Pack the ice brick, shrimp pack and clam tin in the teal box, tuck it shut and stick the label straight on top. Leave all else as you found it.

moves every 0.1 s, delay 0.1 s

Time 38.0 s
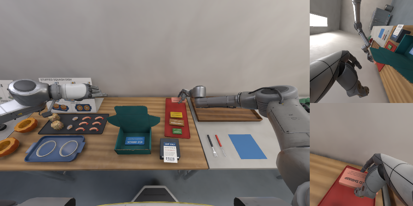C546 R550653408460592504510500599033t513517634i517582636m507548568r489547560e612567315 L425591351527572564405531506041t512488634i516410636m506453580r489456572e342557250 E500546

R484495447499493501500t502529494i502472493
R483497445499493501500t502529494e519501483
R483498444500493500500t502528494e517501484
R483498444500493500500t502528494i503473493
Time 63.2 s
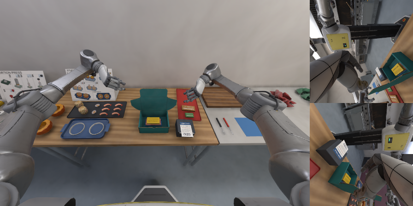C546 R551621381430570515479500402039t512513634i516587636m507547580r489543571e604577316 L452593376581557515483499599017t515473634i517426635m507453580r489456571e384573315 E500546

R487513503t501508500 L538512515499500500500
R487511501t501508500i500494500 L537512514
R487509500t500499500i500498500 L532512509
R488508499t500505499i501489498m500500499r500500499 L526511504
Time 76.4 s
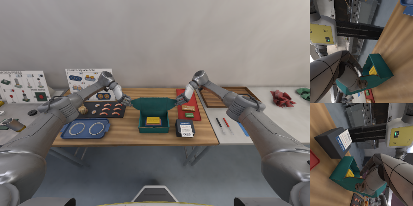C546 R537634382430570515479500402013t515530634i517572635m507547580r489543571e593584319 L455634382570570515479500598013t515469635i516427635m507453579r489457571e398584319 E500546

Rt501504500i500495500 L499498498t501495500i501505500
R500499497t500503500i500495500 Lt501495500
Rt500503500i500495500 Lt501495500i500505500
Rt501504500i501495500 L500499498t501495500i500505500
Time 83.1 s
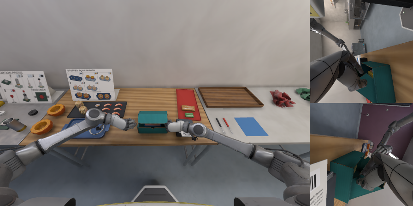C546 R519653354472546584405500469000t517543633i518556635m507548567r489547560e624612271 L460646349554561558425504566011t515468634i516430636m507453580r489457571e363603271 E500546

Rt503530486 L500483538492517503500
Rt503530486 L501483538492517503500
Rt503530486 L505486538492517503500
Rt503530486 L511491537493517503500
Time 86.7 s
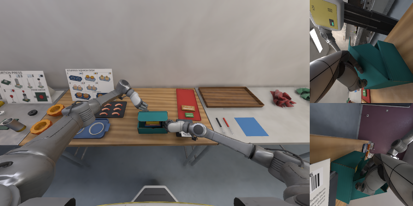C546 R519654353471547583405500468014t515529634i516573635m507546574r489544567e623611270 L482646377566574509467518593010t515468634i516431636m507453580r489457571e413593321 E500546

Rm500501504
Rr500500501
R499498496m500500502
R500495491
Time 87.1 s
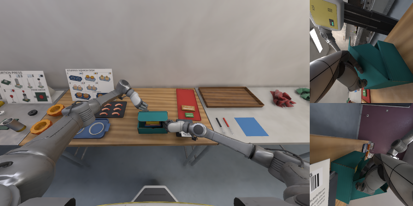C546 R519654353471547583405500468011t515531634i516570635m507548578r489544571e623612270 L482646377566574509467518593010t515468634i516431636m507453580r489457571e413593321 E500546

R501492485m500499501
R504489480500499499500
R511487481498495498500
R521486487496489497500
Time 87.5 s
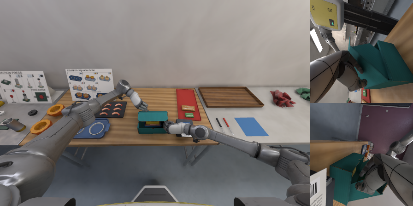C546 R520652348471547583405500467011t515531634i516569635m507547580r489543571e628605271 L482646377566574509467518593010t515468634i516431636m507453580r489457571e413593321 E500546

R523482491495485497500
R518475494494482497500
R510469495494481496500 Li500499499
R502464496494481496500
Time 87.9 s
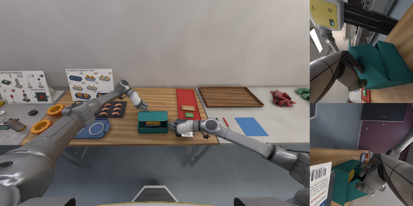C546 R528645343458554573414501450011t515531634i516569635m507547580r489543571e633601266 L482646377566574509467518593010t515468634i516431635m507453580r489457571e412593322 E500546

R493463496494483496500 Li500498500
R486466495494484496500
R473475493496488497500
R457487491498494499500
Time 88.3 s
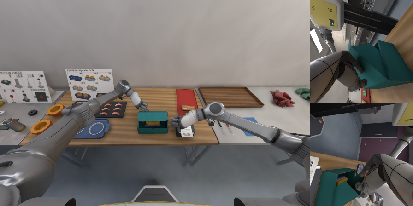C546 R526631340446562556429501430011t515531634i516569635m507547580r489543571e634591277 L482646377566574509467518593011t515468634i516430635m507452580r489457571e413593321 E500546

R446495490499498500500
R443498490 Li499499501
R448501491
R457504494
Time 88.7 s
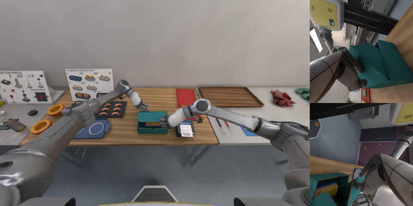C546 R506628337444564552432500426011t515531634i516569635m507547580r489543571e624592291 L482646377566574509467518593011t515468634i516430635m507453580r489457571e412593321 E500546

R470510496
R482517497 L500499497i500501500
R491521499 L499500496501500500500
R496523500 L498500495502500500500
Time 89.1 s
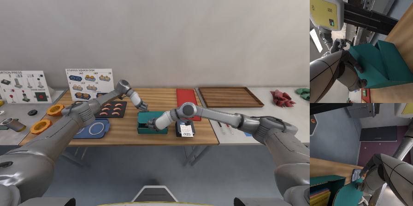C546 R493633336443564552433500426011t515531634i516569635m507547580r489543571e615595299 L482646376566574509467518593011t515468634i516430636m507453580r489457571e413593321 E500546

R499523502t500501500 L498501495i500500499
R499521505 L497501495502499500500
R500518508 L497501495
R499516511 L497501495502500500500
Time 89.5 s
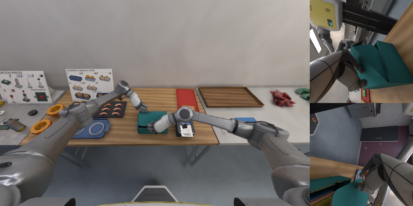C546 R492642337443564552433500426010t516532634i516569635m507547580r489543571e612602297 L481646375566574511467516593010t515468634i516431635m507453580r489457571e409594320 E500546

R500513511t500498501 L498501496
R500510508 L498501496501500500500i500499501
R499506505t499496501
Rt499495501
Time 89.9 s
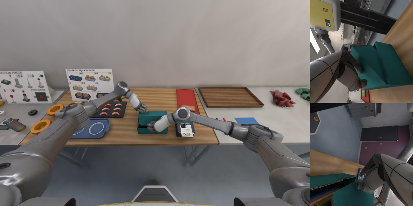C546 R492648341443564552433500426007t516535634i516569635m507547580r489543571e609605296 L481647374566574513467514593010t515468634i516431635m507452580r489457571e407594318 E500546

Rt499495501
Rt499495501
Rt499494501
R500500499 L500500498
R500501499t499493501 L500501497501500500500i500498500
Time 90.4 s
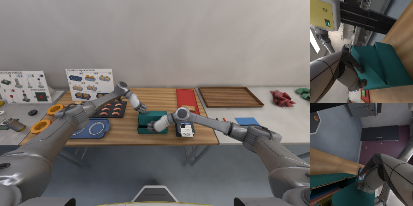C546 R492649342443564552433500426008t516534634i516569635m507547580r489543571e609606296 L480647374566574513466514593010t515468634i516431635m507453580r489457571e406594318 E500546

R499503498 L499502496503500500500
R499506497500501500500t499493501 L499503495503501500500
R499507497 L499504494503501500500
R499507497 L499504494504501500500
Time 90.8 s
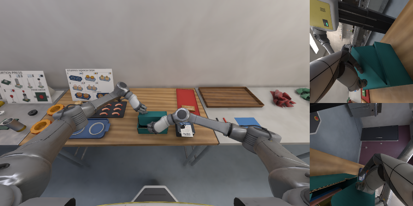C546 R491650341443564552432500426010t516532634i516569635m507547580r489543571e609607295 L480648374567573515467511594010t515468634i516431635m507453580r489457571e405595317 E500546

R499507497 L499505494504501500500i500497501
R499507497 L499506494504501500500
R503505496501500499500 L499506494504500501500i500496501
R510501493502500498500 L499507493504500501500
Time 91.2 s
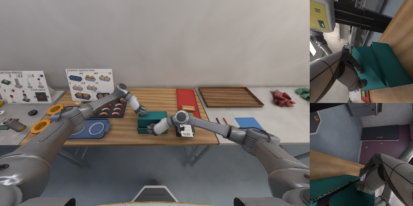C546 R491654340444564552432500427011t515531634i516569635m507547580r489543571e608609294 L480649372567572518468507594010t515468634i516432635m507453580r489457571e402596316 E500546

R522495488504499497500 L499508493505500500500i500496501
R536488483506498495500 L499508493506500500500
R542486481508497493500t500500499 L500507494506500500500i500496501
R540490482510496492500t501504499 L500507494505501501500
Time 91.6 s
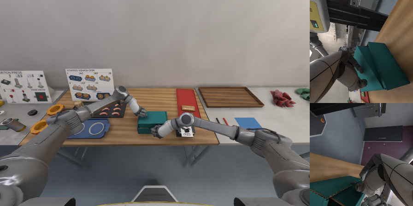C546 R500652336446564555433507426015t515527635i516569635m507547580r489543571e617604290 L480652370567570524467500594010t515468634i516431635m507453580r489457571e399598312 E500546

R533495485511495490500 L500507495505501500500
R528500487513494488500 L499507496505500500500i499495501
R525502489514494487500 L499508496505500500500
R524502489514494488500t500501500 L499507497
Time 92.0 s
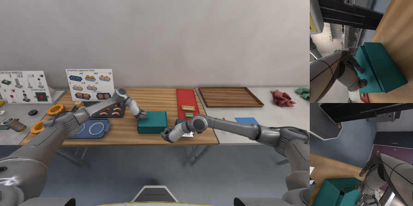C546 R515650330451561562440529425011t515531634i516569635m507547580r489543571e628592286 L480655369567569528467493594011t515468634i516430636m507453580r489457571e396599311 E500546

R524502489513494488500 L500505498502500500500
R525503488513495488500 L500504498
R524503489513495487500 L500503498
R524503489514495487500
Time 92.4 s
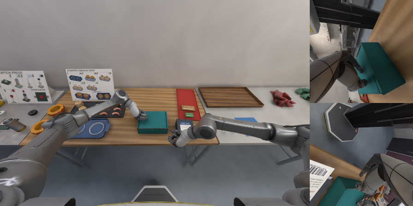C546 R526651326456556570453553429011t515531634i516569635m507547580r489543571e634585283 L480657369567567530467490594011t515468634i516430636m507453580r489457571e396600310 E500546

R525503490514495487500 Li500497500
R525503489514495488500
R524503489513495488500
R524503489513495487500 Li500497501
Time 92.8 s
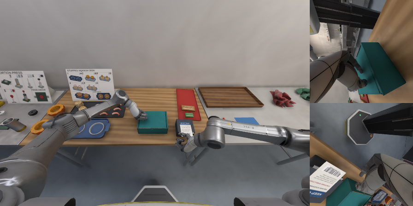C546 R536652322459548578470574439011t515531634i516569635m507547580r489543571e638581277 L480657369568567530467491594011t515468634i516430635m507452580r489457571e396600310 E500546

R525503490514495487500
R525503490514495488500e509494483 Li500497501
R522503490512495489500
R517502492510496491500
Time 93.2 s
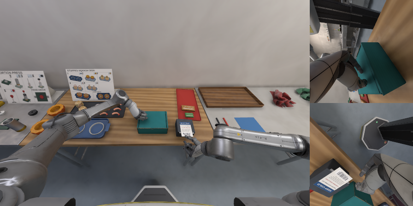C546 R547653319460538583489588454011t515531634i516569635m507547580r489543571e642579269 L480657369568567530467491594011t515468634i516430635m507452580r489457571e396600310 E500546

R510501495506498494500e504503487
hold
R500499499
hold
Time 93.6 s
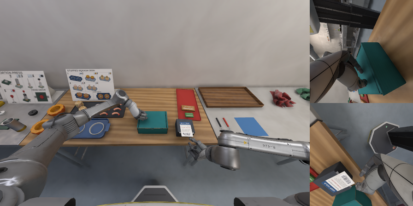C546 R552654317460534585499593462011t515531634i516569635m507547580r489543571e644579264 L480657369567567530467490594011t515468634i516430635m507452580r489457571e396600310 E500546

Li500498501
R499500499501500500500
Rt500499500i500501500 Lt500499500i500500501
R499503503500501500500 L500499499t501496500i501504500
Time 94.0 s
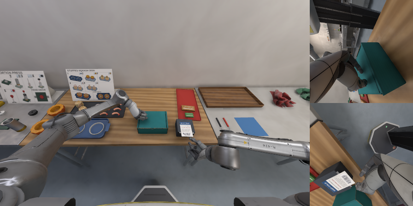C546 R552654317460534585499593463011t515531634i516569635m507547580r489543571e644579264 L480657369568567530467491594011t515468634i516430636m507453580r489457571e396600310 E500546

R498507507 L500494499i501506500
R497512514500501500500 L499486501500502502500t501496500i501507499
R497514518500502500500 L497479502498505502500t500497500
R498511517 L495478504496508503500t501497500i500502500
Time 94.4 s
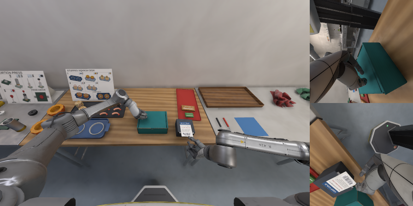C546 R551657320462534586498593463012t515531634i516570635m507547580r489543571e643582265 L480654369567568530468490594004t516464634i517436636m507453580r489457571e395599311 E500546

R500506515 L494480505494510504500t500496499i501505499
R500502513 L495484505494510504500t500500501i500501500
R500500512 L496490503496507503500t500499500i500501500
R500500509e497497510 L498495501498504501500t501492498i501507498m500500498r500500498
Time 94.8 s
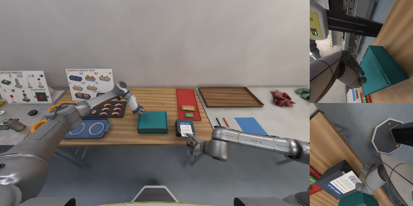C546 R551661327463534586497593463012t515531634i516570635m507547580r489543571e641584268 L478647371566573516481496598000t517461634i518441635m507453580r489457571e400592317 E500546

R499499506 Lt500499500i500498500m500500501r500500501
L499499498r500500501
Lm500500501
R500500499
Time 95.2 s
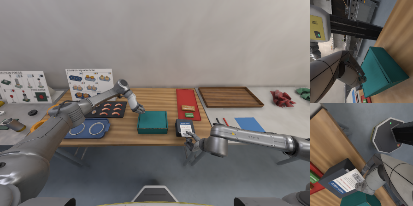C546 R551661330463534586497593463012t515531634i516570635m507547580r489543571e640583270 L477646371566574512484498599000t517459634i518440635m507453580r489457571e402590319 E500546

hold
Rt500501500i500498500
Rt501505500i501495500
hold
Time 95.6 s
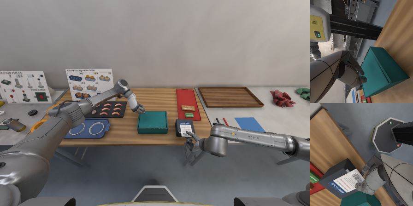C546 R551661330463534586497593463011t515531634i516570635m507547580r489543571e640583270 L477646371566574512484497599000t517460634i518438635m507453580r489457571e402590319 E500546

Ri500495500
Rt501504500i500495500
Ri500495500
Rt501504500i501495500
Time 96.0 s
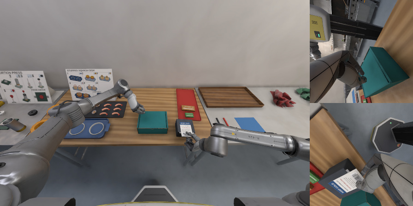C546 R551661330463534586497593463003t516536634i517563636m507547580r489543571e640583270 L477646371566574512484497599000t517460634i518438635m507453580r489457571e402590319 E500546

Rt501504500i501495500
Ri501495500
Rt500503500
Rt501503500
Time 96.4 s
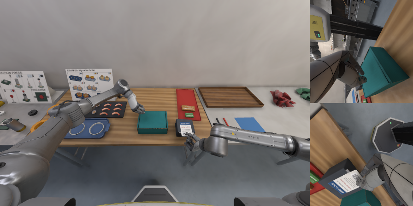C546 R551661330463534586497593463000t517541634i518558636m507547580r489543571e640583270 L477646371566574512484497599000t517460634i518438635m507453580r489457571e402590319 E500546

Rt500501500i500498499
Rt501511496i502486495m500500499r500500499
Rt503523490i505474488m500500497r500500497
Rt504532484i507466481m500500496
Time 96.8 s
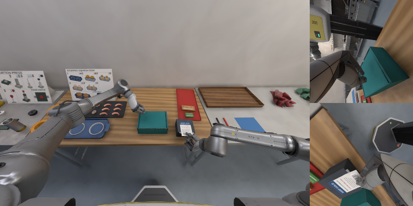C546 R551661330463534586497593463000t517542634i518556636m507547579r489543571e640583270 L477646371566574512484497599000t517460634i518438635m507453580r489457571e402590319 E500546

Rt504532484i507468482r500500497
Rt504531484i507468482m500500497r500500497
R500499498t504531485m500500497r500500497
Rt504531485m500500497r500500497
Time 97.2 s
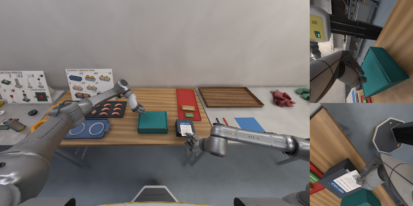C546 R551661330463534586497593463000t517543634i518553635m507547575r489544567e640583270 L477646371566574512484497599000t517460634i518438635m507453580r489457571e402590319 E500546

R500497499t504531485m500500497r500501497
R500494500499500500500t504531485m500500497r500501497
R500489501498500500500t504530484m500500497r500501497
R500486503497500500500t504530484m500501497r500501498
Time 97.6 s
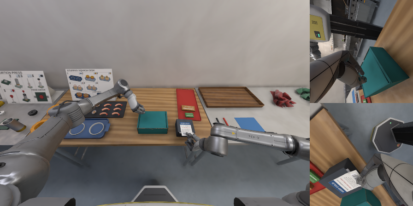C546 R551660331463534586497592462000t517544634i518554635m507547571r489544563e640583271 L477646371566574512484497599000t517460634i518438635m507453580r489457571e402590319 E500546

R500482505496500500500t503530485
R499479507495500500500t503530485m500501498r500502499
R499476508494500500500t503530485m500501499
R499475508494500500500t503530485
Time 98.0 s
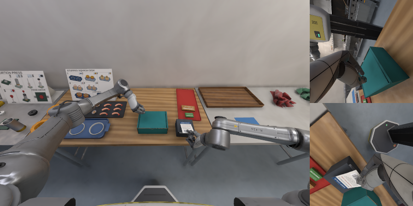C546 R552653333463539584497590457000t517544633i518553635m507548568r489546561e641576274 L477646371566574512484497599000t517460634i518438635m507453580r489457571e402590319 E500546

R499472506495500501500t503530485e500476511
R497469505496500501500t503530485
R489471505496500500500t503530485
R478477507497499500500t503530485
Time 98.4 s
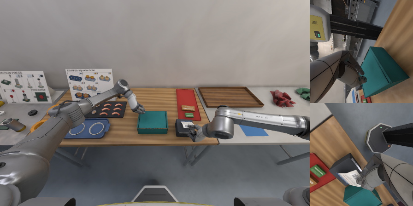C546 R551642335463546581497586450000t517544633i518553635m507549567r489547560e641567278 L477646371566574512484497599000t517460634i518438635m507453580r489457571e402590319 E500546

R464486511498499500500t503530485
R454493515499499500500t503530485e469520542
R449497518499499500500t503530485e462520546
R448498518499498500500t503530485
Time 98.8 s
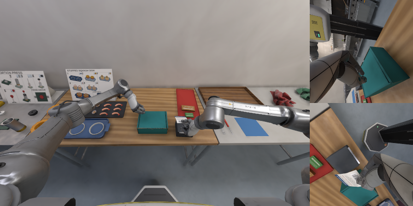C546 R538636340462549579497584446000t517544633i518553635m507549567r489547560e633570291 L477646371566574513484497599000t517460634i518438635m507453580r489457571e402590319 E500546

R448498517499498500500t503530485
R449497516t503530485
R450499515499499500500t503530485
R452501515t503530485
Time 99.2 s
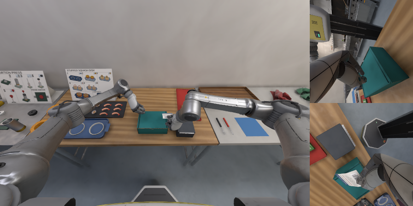C546 R517635348460550577499583445000t517544633i518553635m507549567r489547560e616578307 L477646371566574512484497599000t517460634i518438635m507453580r489457571e402590318 E500546

R458504514500499501500t503530485e460509522
R465507512500499501500t503530485
R475507508t503530485
R485505503t503530485
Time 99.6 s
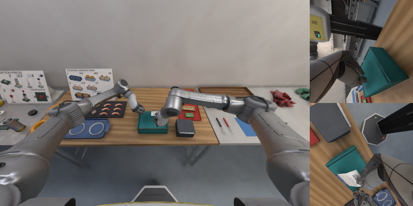C546 R499637355459551576499583444000t517544633i518553635m507549567r489547560e599582317 L478646371566574512484497599000t517460634i518438635m507453580r489457571e403590318 E500546

R494502500t503530485
R499500499t503530485
Rt503530485
Rt503530485
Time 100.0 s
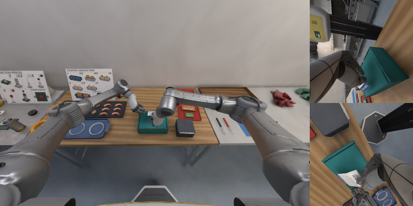C546 R495639356459551576499583444000t517544633i518553635m507549567r489547560e595584319 L478646371566574512484497599000t517460634i518438635m507453580r489457571e402590318 E500546

Rt503530485
Rt503530485
R501499499t503530485
Rt503530485
R501500499t503530485
Rt503530485
Rt503530485
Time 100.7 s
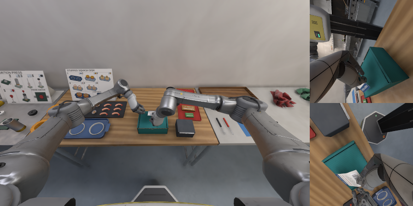C546 R495639357458550576499583444000t517544633i518553635m507549567r489547560e595584319 L478646371566574512484497599000t517460634i518438635m507453580r489457571e402590318 E500546

Rt503530485
R500501499t503530485 L503500498
R500505499t503530485 L507501498
R499510498t503530485 L512502498
R499515497t503530485 L515503498
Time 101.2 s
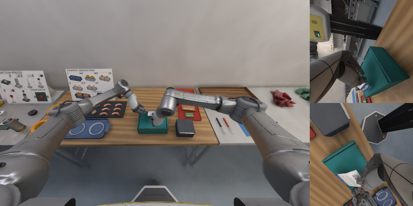C546 R495640357458550576499583444000t517544633i518553635m507549567r489547560e595584318 L479646371566574512484498599000t517460634i518438635m507453580r489457571e403591319 E500546

R499516495t503530485 L517503498
R500515493t503530485 L517503499
R500513492t503530485 L515504499
R500513491t503530485 L512507498
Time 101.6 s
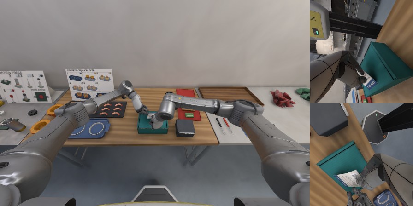C546 R494647355458550576499583444000t517544633i518553635m507549567r489547560e594588317 L485648370566574512484498599000t517460634i518438635m507453580r489457571e408592320 E500546

R500511492t503530485 L509511498
R500508494t503530485 L504515498
R500504496t503530485 L501515499
R500501498t503530485 L500514498
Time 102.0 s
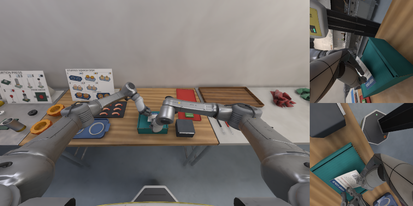C546 R494652353458550576499583444000t517544633i518553635m507549567r489547560e594592315 L489653371566574512484498599000t517460634i518438635m507453580r489457571e412594320 E500546

Rt503530485 L500511498
Rt503530485 L499509498
Rt503530485 L500508498
Rt503530485 Lt500501500
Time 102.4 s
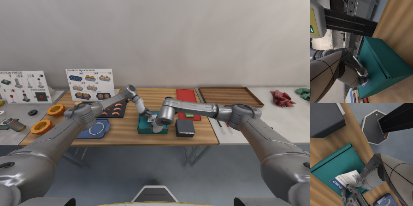C546 R494652353458550576499583444000t517544633i518553635m507549567r489547560e594592315 L489656371567573512484497599000t517460634i517439635m507453580r489457571e414596320 E500546

Rt503530485 Li500499501
Rt503530485
Rt503530485 Lt500497499i500501500
Rt501516494i503483493 Lt501492498i501504498m500500497r500500497
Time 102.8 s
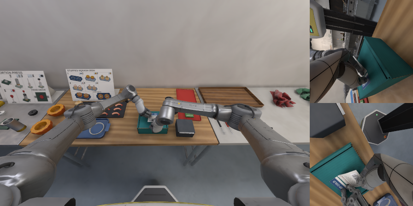C546 R494653353458550576499583444000t517544633i518553635m507549567r489547560e594592316 L489657371567573513485497599000t517461634i517439635m507453580r489457571e414596320 E500546

Rt500500501i500499500 Lt501493498
Rt500499500i500501500 Lt501493498m500500496r500500497
Lt500493498i500502499m500500497r500500497
Rt500500499i500501500 Lt500492498i500503500m500500497r500500497
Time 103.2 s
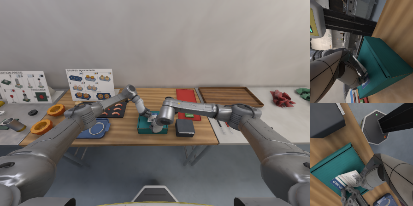C546 R494652353458550576499583444000t517542634i518555636m507549567r489547560e594592316 L489657371567573513484497599000t517459634i518443633m507452576r489457568e414596320 E500546

Rt500499499 L499507497t500491497i500503499m500500497r500500497
Rt499495499i499505499m500500501 Lt501490497i501504499m500500497r500499497
Rt499493500i498510499m500499506r500498505 Lt500503501i499494502m500502505r500500506
Rt499495501i498511499m500499504 Lm500503505r500501506
